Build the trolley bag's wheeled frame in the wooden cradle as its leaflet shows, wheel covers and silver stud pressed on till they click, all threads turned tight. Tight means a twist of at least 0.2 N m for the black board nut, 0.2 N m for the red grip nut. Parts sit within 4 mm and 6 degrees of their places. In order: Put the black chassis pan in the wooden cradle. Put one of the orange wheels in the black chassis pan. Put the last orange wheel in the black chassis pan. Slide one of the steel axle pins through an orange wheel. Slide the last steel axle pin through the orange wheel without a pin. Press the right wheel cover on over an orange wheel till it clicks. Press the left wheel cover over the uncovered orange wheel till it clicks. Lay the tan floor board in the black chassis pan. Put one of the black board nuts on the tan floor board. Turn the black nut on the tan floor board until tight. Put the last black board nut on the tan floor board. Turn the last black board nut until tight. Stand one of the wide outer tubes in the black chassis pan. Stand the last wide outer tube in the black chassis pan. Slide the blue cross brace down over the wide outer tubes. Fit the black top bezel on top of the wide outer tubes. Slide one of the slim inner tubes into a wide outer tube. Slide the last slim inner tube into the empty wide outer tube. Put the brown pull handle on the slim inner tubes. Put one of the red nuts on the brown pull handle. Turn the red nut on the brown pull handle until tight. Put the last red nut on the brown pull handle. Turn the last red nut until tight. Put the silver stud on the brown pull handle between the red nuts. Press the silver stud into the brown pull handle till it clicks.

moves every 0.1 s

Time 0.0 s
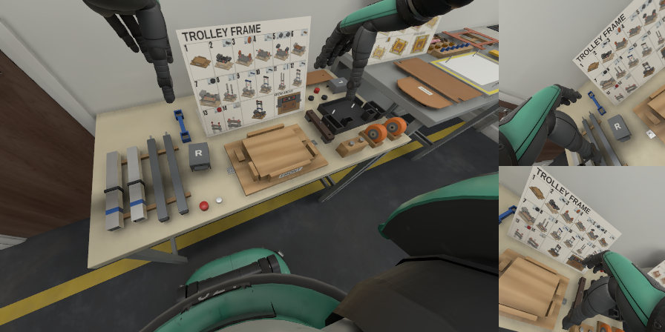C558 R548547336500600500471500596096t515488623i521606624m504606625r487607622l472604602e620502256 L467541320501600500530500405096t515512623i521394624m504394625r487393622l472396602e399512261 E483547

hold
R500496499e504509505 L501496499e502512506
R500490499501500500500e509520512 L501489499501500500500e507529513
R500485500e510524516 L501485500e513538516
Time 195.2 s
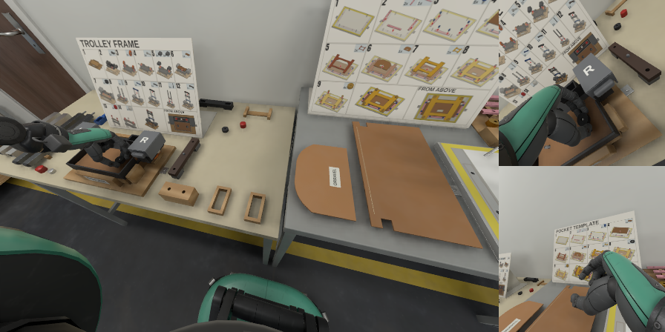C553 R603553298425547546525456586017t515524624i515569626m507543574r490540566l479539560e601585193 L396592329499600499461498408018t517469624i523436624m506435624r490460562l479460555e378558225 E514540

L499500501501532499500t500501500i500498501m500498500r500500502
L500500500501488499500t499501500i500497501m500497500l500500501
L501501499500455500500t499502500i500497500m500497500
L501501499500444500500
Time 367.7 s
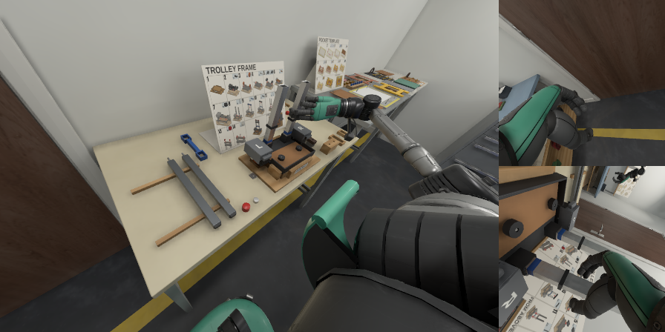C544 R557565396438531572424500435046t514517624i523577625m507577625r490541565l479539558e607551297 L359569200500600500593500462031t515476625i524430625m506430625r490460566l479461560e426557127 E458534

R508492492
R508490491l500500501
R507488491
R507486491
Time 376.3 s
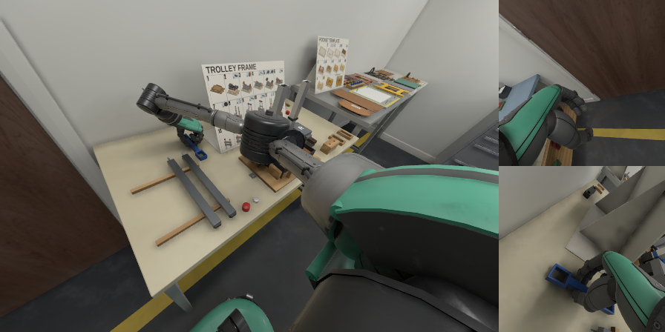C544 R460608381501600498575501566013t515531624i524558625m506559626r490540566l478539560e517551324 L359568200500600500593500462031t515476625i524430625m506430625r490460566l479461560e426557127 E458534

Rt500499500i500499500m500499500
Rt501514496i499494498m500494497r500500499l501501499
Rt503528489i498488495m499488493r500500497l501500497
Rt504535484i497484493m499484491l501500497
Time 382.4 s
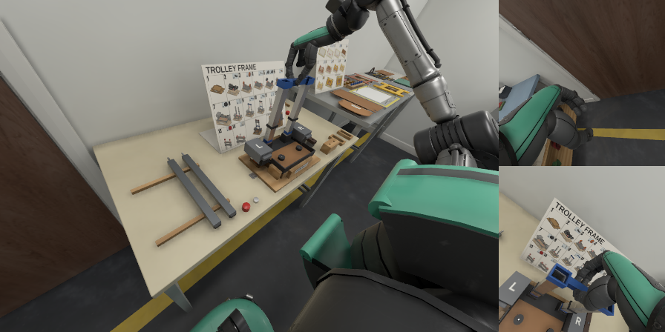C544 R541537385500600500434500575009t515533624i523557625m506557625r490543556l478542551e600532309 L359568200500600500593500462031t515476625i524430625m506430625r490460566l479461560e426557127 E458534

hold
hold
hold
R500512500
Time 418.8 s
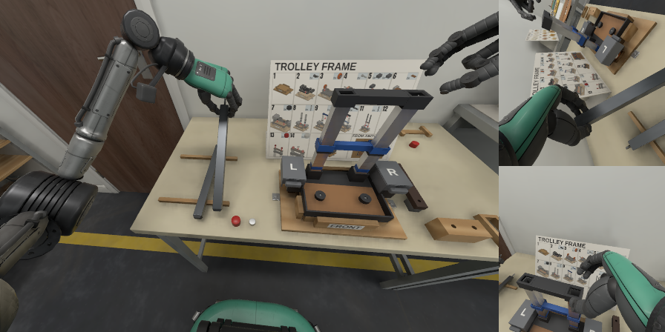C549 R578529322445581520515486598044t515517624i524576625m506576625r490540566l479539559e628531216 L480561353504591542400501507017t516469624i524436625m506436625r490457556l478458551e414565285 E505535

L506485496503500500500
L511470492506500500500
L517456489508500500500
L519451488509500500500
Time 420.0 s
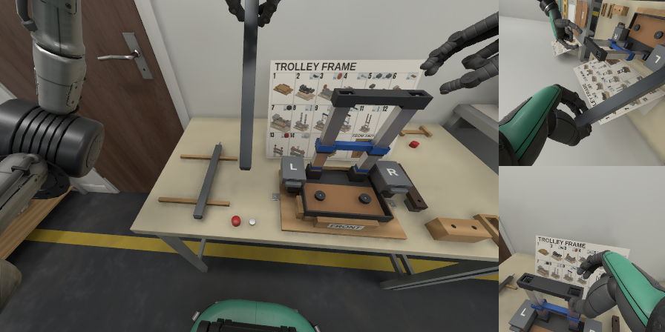C549 R578529322445581520515486598044t515517624i524576625m506576625r490540566l479539559e628531216 L501508343504570571400498508017t516469624i524436625m506436625r490457556l478458551e429538298 E505535

L521447488511501499500
L523448487512500499500
L526450485513500499500
L530454484514501499500e516464496
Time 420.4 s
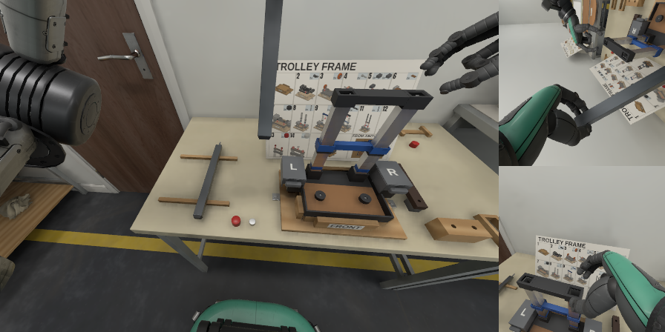C549 R578529322445581520515486598044t515517624i524576625m506576625r490540566l479539559e628531216 L510486338505558581400498508017t516469624i524436625m506436625r490457556l478458551e438523298 E505535

L536460483515501498500t501477491e511463493
L539464481517501497500e506464491
L543469480518501497500e505463488
L545473480518501496500e511472490
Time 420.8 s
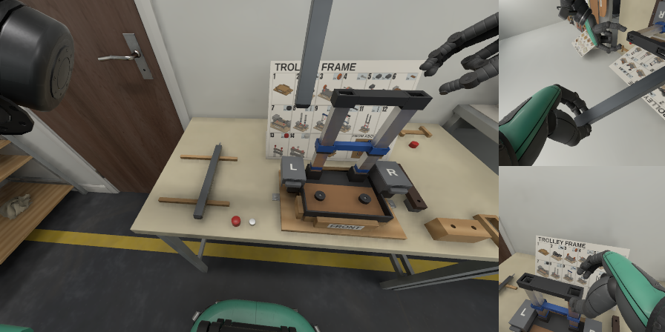C549 R578529322445581520515486598044t515517624i524576625m506576625r490540566l479539559e628531216 L526471331507539592400498508017t515468624i524436625m506436625r490457556l478458551e441508295 E505535

L544477482518502496500e517480492
L539483483516502497500e520489495
L526498489511501498500t502480493i498511497m500510496
L514509494506501498500t502481494i498510497m500509496
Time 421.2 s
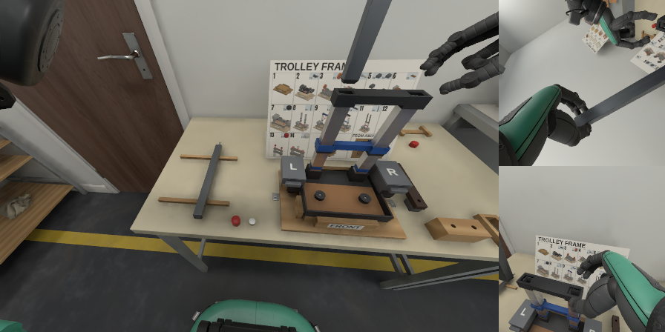C549 R578529322445581520515486598044t515517624i524576625m506576625r490540566l479539559e628531216 L541463325509519598400500509017t515468624i524436625m506436625r490457556l478458551e448502292 E505535

L504512499t501482494
Lt501483495i499509497m500508497
Lt501483495
Lt501483495
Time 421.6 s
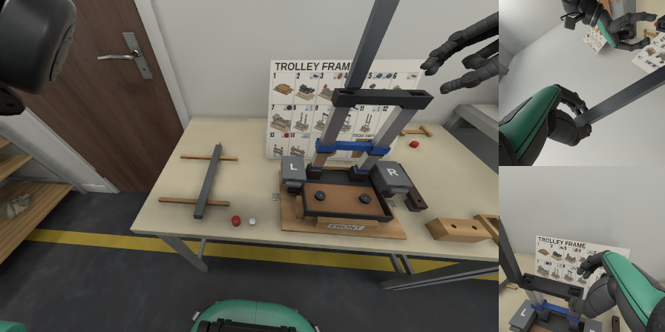C549 R578529322445581520515486598044t515517624i524576625m506576625r490540566l479539559e628531216 L542466325510517598400501510018t515469624i524436625m507436625r490457556l478458551e448504293 E505535

Lt501483495i499508498
L500500499502500500500t501484495m499507498
L501500499504499499500i499507498
L501500499505498499500t501485496
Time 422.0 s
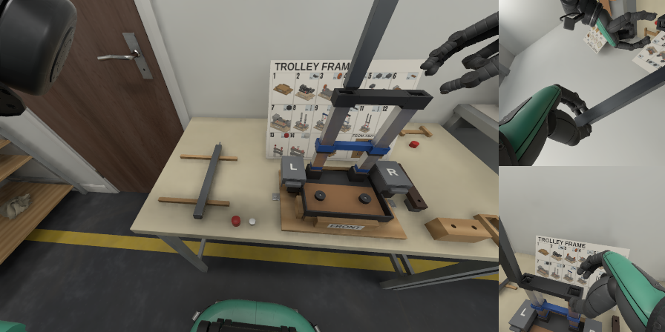C549 R578529322445581520515486598044t515517624i524576625m506576625r490540566l479539559e628531216 L543466325509514599400501509018t515469624i524436625m506436625r490457556l478458551e448505293 E505535

L501500500505498499500t501486496m500507497
L501500500504499499500
Lt501486496i499507498m500506497
hold
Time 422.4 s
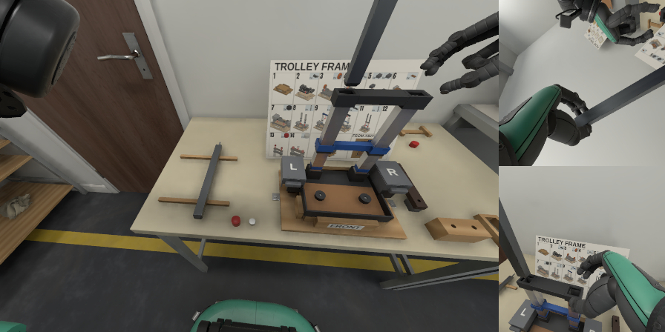C549 R578529322445581520515486598044t515517624i524576625m506576625r490540566l479539559e628531216 L543466325508509599400502507018t515469624i524436625m506436625r490457556l478458551e447505294 E505535

hold
L500502499
L500505499t501485496
L499508500
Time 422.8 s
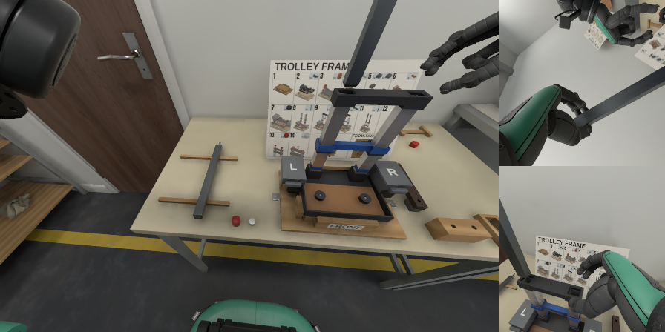C549 R578529322445581520515486598044t515517624i524576625m506576625r490540566l479539559e628531216 L543467325508509599400502508018t515469624i524436625m507436625r490457556l478458551e447506294 E505535

L499510500
L500511500
L500510500
hold
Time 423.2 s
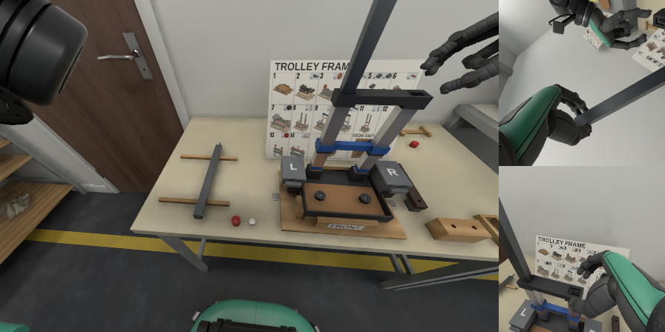C549 R578529322445581520515486598044t515517624i524576625m506576625r490540566l479539559e628531216 L543471325508509599400502508018t515469625i524436625m507436625r490457556l478458551e446508295 E505535

L499502500
hold
Lt501486496m499506498
hold
L500504499
L500513499
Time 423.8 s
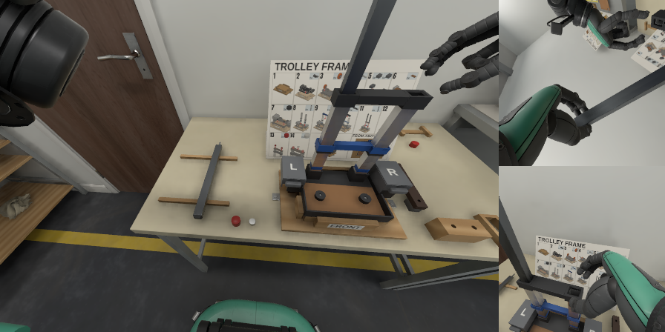C549 R578529322445581520515486598044t515517624i524576625m506576625r490540566l479539559e628531216 L543472325508509599400502507018t515469625i524436625m506436625r490457556l478458551e446509295 E505535

L500523500
L500529500
L500535500
L500541500499500501500
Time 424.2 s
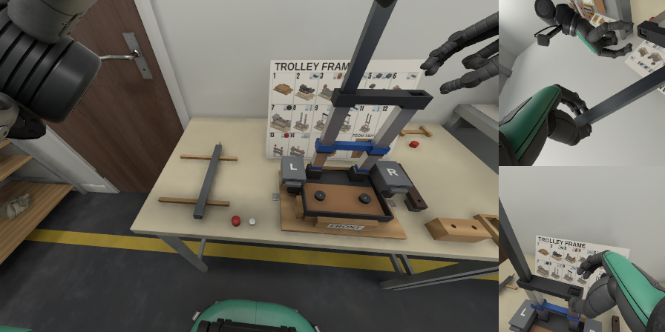C549 R578529322445581520515486598044t515517624i524576625m506576625r490540566l479539559e628531216 L543484325508509599400502507018t515469625i524436625m506436625r490457556l478458551e443515297 E505535

L500546500
L500547500
L500548500e490524503
L500548499
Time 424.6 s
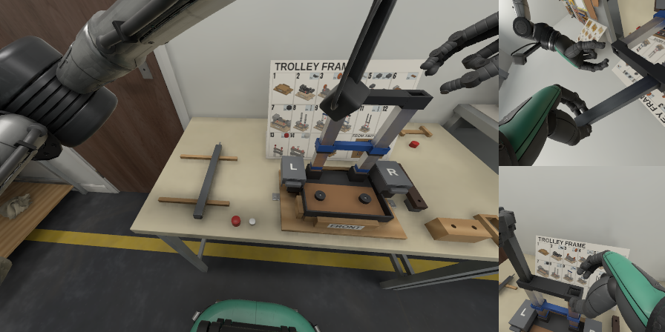C549 R578529322445581520515486598044t515517624i524576625m506576625r490540566l479539559e628531216 L543503325507509599400501507018t515469625i524436625m506436625r490457556l478458551e440525299 E505535

L499547499
L500547500
L500543500
L500536500
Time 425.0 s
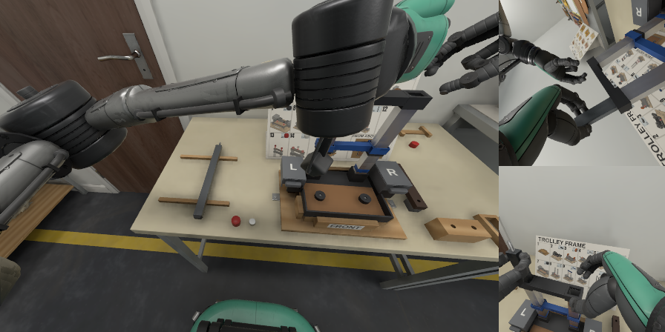C549 R578529322445581520515486598044t515517624i524576625m506576625r490540566l479539559e628531216 L543522325507509599400501507018t515469625i524436625m506436625r490457556l478458551e437536299 E505535

L500526499
L500519500
L499512499
L499506500
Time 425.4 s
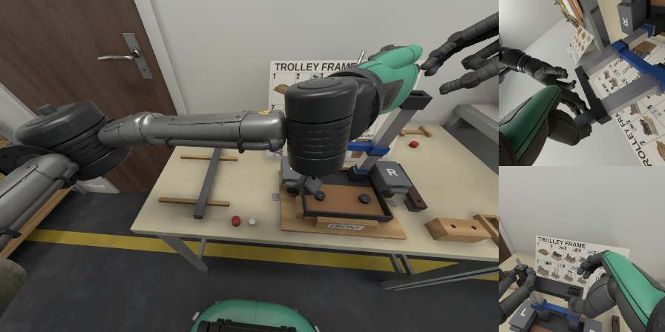C549 R578529322445581520515486598044t515517624i524576625m506576625r490540566l479539559e628531216 L543530325507509599400501507018t515469625i524436625m506436625r490457556l478458551e436541299 E505535

hold
hold
hold
Lt501493498i499503499m500503499
Lt499500500i500501500m500501500
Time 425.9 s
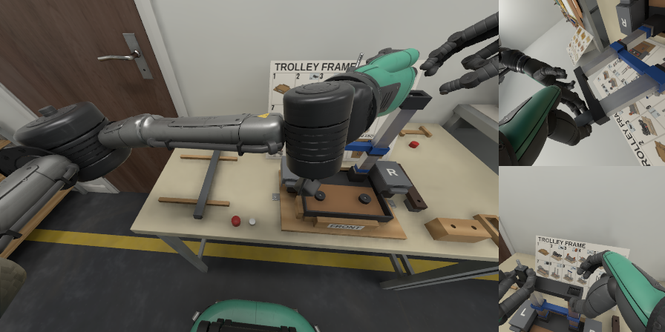C549 R578529322445581520515486598044t515517624i524576625m506576625r490540566l479539559e628531216 L543531325507509599400501507019t515470625i524436625m506436625r490457556l478458551e436542299 E505535

Lt500501500i500499500m500499500
Lt500501500i500498500m500498500
Lt500502500i500498500m500497500
Lt500502500i500497500m500497500
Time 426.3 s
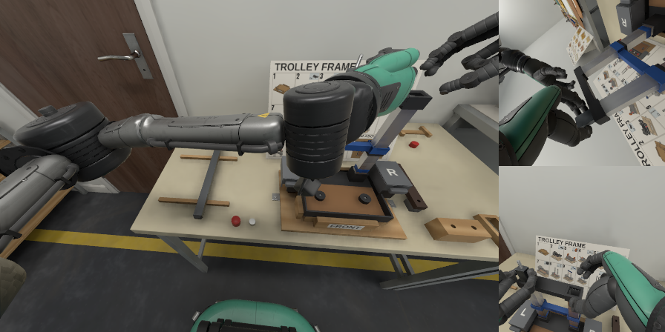C549 R578529322445581520515486598044t515517624i524576625m506576625r490540566l479539559e628531216 L543531325507509599400501507024t515472625i524433625m506433625r490457556l478458551e436542299 E505535

Lt500509500i500493500m500492500r500502503l500501503
Lt500508500m500494500r500503504
Lm500497500r500502507l501502506
Lt500501499
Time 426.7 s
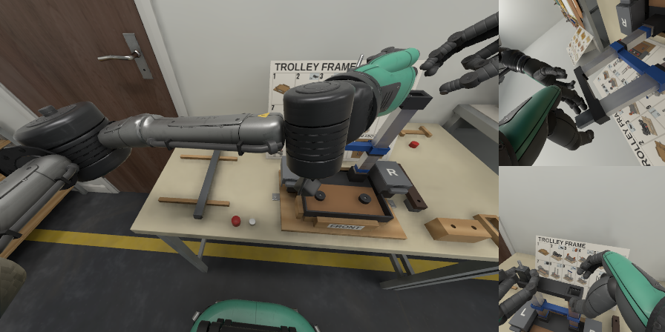C549 R578529322445581520515486598044t515517624i524576625m506576625r490540566l479539559e628531216 L543531325507509599400501507038t515480625i524427625m506427625r490460562l478460556e436542299 E505535

Lr500500504l500500503
Lr500500502l500500502
L500499497r500500502
L499497492e501495501
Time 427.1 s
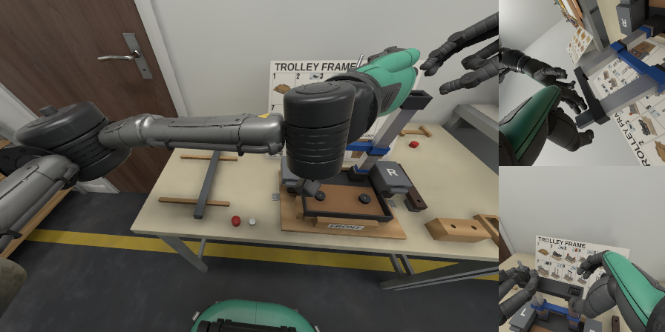C549 R578529322445581520515486598044t515517624i524576625m506576625r490540566l479539559e628531216 L543531325507509599400501507037t515479624i524427625m506427625r490460565l478461558e436542299 E505535

L498494487l501500501
L498493486
L499491486
L499487487
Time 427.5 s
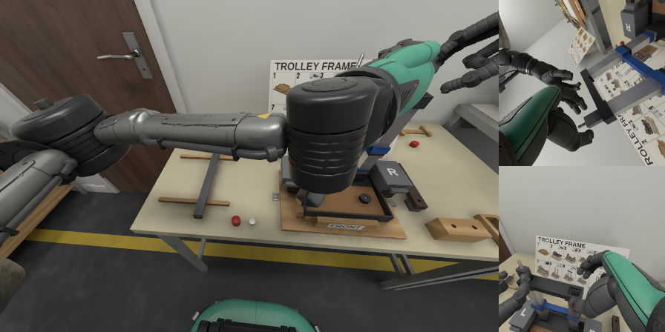C549 R578529322445581520515486598044t515517624i524576625m506576625r490540566l479539559e628531216 L542527319507509599400501507037t515479624i524427625m506427625r490460566l479461559e437539299 E505535

L499488489
L499493494
hold
hold
hold
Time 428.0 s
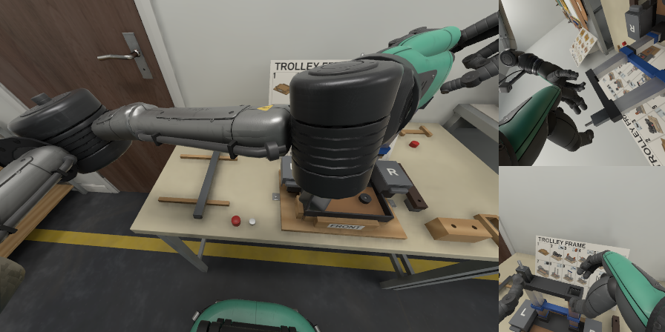C549 R578529322445581520515486598044t515517624i524576625m506576625r490540566l479539559e628531216 L542525317507509599400501507037t515479624i524427625m506427625r490460566l479461559e438537299 E505535

R500491500 L487492498496500501500
R500483500 L473483496492500502500
R499479499 L458476495487500502500
R498483499 L451477496484500503500
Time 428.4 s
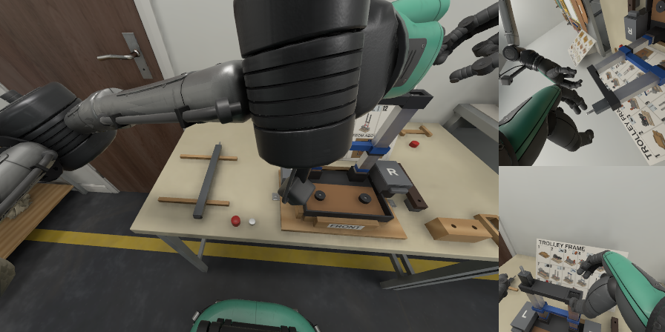C549 R578524322444581520514486598044t515517624i524576625m506576625r490540566l479539559e628530218 L533520316507519598400500507037t515479624i524427625m506427625r490460566l479461559e431535298 E505535

R499490500 L448485500481500503500e459490488
R500496500 L450495505480500503500e458498486
L453509512480499503500
L455521517480499502500
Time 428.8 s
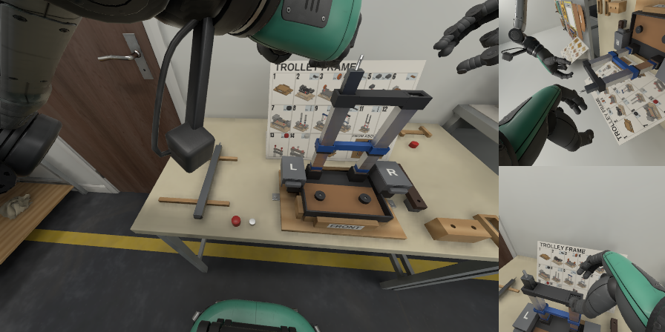C549 R578521322444581520514486598044t515517624i524576625m506576625r490540566l479539559e628529219 L513519317507544590400498508037t515479624i524427625m506427625r490460566l479461559e415535293 E505535

L459530522480499502500
L461534524481499502500
L463536524481499502500
L463536524482499501500
